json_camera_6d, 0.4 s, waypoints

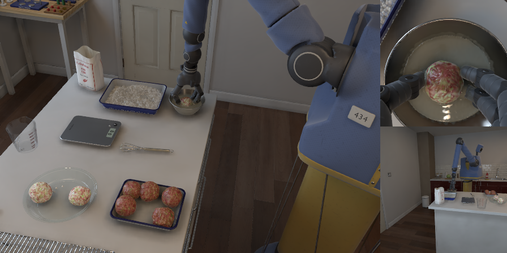R -21 -122 1652, -11 70 71, 93 -18 33, 48, tips 0 -35 177, 15 35 178, -15 36 178. Base. Camera 1890, 6 -78 -62
{"arm": {"position": [-0.021, -0.122, 1.652], "rotation": [-0.355, -0.695, 0.626, 0.928, -0.180, 0.326], "gripper": 0.048, "thumb": [0.000, -0.035, 0.177], "index": [0.015, 0.035, 0.178], "middle": [-0.015, 0.036, 0.178]}, "base": [0.000, 0.000, 0.000]}

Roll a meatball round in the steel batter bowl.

{"arm": {"position": [-0.017, -0.117, 1.647], "rotation": [-0.370, -0.264, 0.891, 0.926, -0.180, 0.332], "gripper": 0.033, "thumb": [0.000, -0.031, 0.176], "index": [0.015, 0.031, 0.178], "middle": [-0.015, 0.032, 0.177]}, "base": [0.000, 0.000, 0.000]}
